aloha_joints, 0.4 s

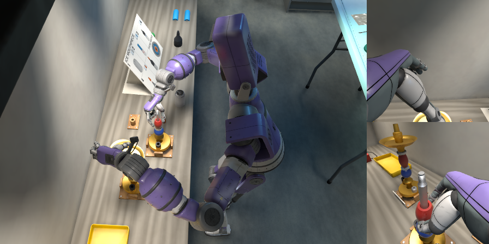R joints 53 56 -52 118 79 -50 29, 392 -72 213, -28 48 -83, 86 50 -1, 25, tips 14 18 124, 15 70 125, 7 45 63, -11 43 56. L joints 79 66 -37 100 97 -62 51, 517 231 475, 7 -76 -64, -100 -9 0, 96, tips 15 12 123, 21 -106 124, 4 -106 125, -13 -107 122. Torso joints 512. Base. Camera 239 878 1522, 2 -59 -81, -100 -5 2
[1.373, 1.158, -0.654, 1.753, 1.686, -1.089, 0.894, 1.00, 0.015, 0.012, 0.123, 0.021, -0.106, 0.124, 0.004, -0.106, 0.125, -0.013, -0.107, 0.122, 0.928, 0.978, -0.902, 2.067, 1.380, -0.872, 0.499, 0.26, 0.014, 0.018, 0.124, 0.015, 0.070, 0.125, 0.007, 0.045, 0.063, -0.011, 0.043, 0.056, 0.512, 0.000, 0.000, 0.000]

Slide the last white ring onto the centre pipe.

[1.373, 1.160, -0.654, 1.755, 1.687, -1.089, 0.895, 1.00, 0.015, 0.012, 0.123, 0.021, -0.106, 0.124, 0.004, -0.106, 0.125, -0.013, -0.107, 0.122, 0.789, 1.172, -0.809, 2.047, 1.496, -0.691, 0.495, 0.43, 0.014, 0.006, 0.124, 0.015, 0.085, 0.125, 0.007, 0.043, 0.070, -0.010, 0.041, 0.062, 0.512, 0.000, 0.000, 0.000]
